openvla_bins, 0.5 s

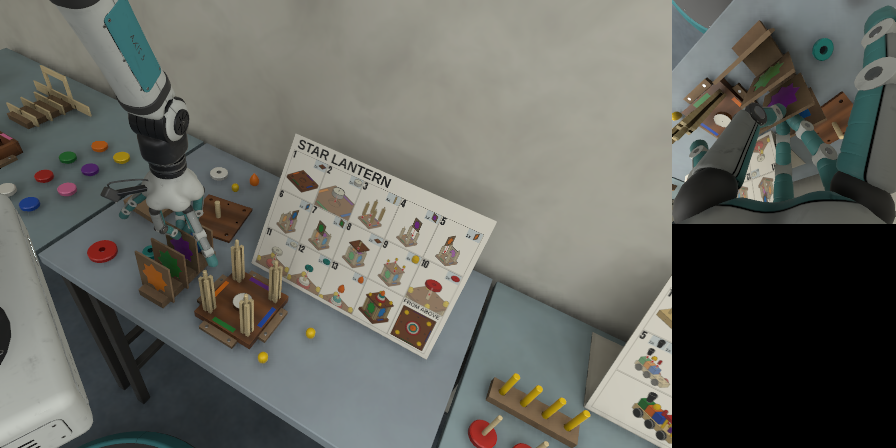R -303 10 835, -13 70 70, 46 -58 67, 3, tips 0 -10 148, 106 -34 135, 7 7 148, -6 7 149, -109 -35 133. Base. Camera 755, 13 -70 -70

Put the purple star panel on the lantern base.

173 108 73 128 129 129 0 128 128 128 128 128 128 128 128 128 128 128 128 128 128 128 128 128 128
